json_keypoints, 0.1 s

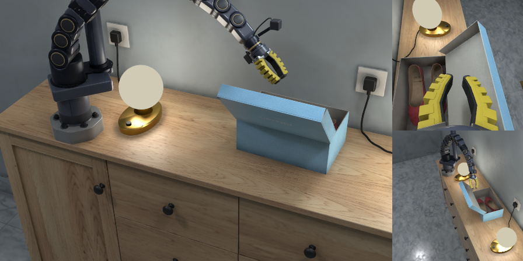R 399 492 295, 64 41 -65, 53 -85 -1, 17. Camera 1608 -138 1052, -78 26 -57, 34 94 -3
{"arm": {"points": [322.6, 442.8, 373.3, 389.1, 507.5, 295.0, 408.7, 476.4, 294.6]}}

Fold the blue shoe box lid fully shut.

{"arm": {"points": [349.7, 397.6, 393.4, 415.4, 461.4, 314.0, 434.4, 432.0, 313.7]}}
